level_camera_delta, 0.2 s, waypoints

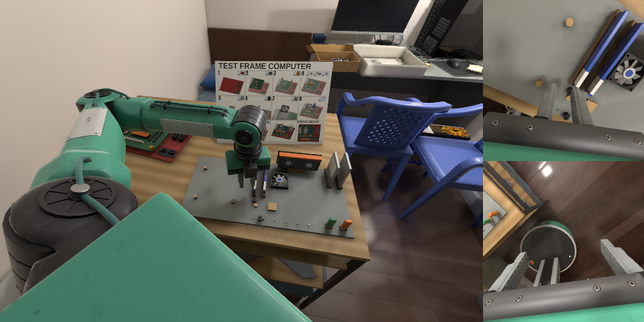R 430 290 66, 0 100 0, 77 0 -64, 110. L 15 496 373, 0 100 1, 98 0 18, 23. Base. Head 40 47. Camera 573, 0 73 68, 100 0 0

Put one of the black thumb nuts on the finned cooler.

R500500500500500500500 L522510481500497500500 B500500500
